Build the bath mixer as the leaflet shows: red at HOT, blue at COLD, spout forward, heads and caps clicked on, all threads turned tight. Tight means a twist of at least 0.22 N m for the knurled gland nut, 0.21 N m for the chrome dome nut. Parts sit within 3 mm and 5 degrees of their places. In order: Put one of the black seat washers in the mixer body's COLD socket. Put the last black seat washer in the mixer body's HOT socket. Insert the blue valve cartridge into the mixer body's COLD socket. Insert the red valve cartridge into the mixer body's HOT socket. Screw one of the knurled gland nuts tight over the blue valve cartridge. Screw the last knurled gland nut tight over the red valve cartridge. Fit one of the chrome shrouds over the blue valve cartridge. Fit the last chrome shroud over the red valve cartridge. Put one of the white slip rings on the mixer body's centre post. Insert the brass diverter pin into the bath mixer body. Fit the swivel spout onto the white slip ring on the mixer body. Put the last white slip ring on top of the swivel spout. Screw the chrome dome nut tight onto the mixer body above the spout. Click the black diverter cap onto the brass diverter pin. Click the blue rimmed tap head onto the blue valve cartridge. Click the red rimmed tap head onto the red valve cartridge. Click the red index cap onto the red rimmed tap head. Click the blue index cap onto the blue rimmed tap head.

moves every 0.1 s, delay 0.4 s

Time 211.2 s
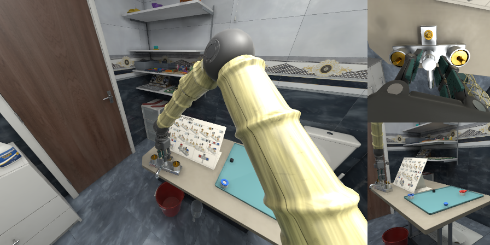C531 R469649392500600500583500445040e528505334

R500500501500447500500
R500500500500447499500
R500501499500447500500e527522513
R500501500500447500500
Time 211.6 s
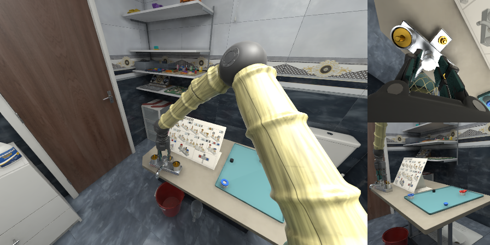C531 R469650392500600500599500515040e539510340

R501501500500446500500e525523512
R500501500501447500500
R499501499501446500500e520522510
R499501499500446500500
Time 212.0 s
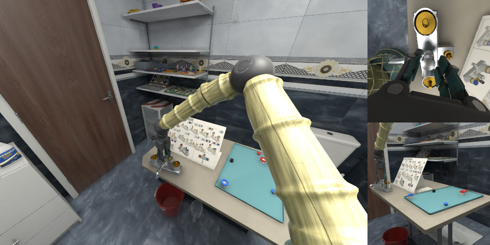C531 R469650392500600500558500581040e551518346

R500501500500447500500
R500501500501447500500e515519506
R499500499501446500500
R500501500500446500500e513519506
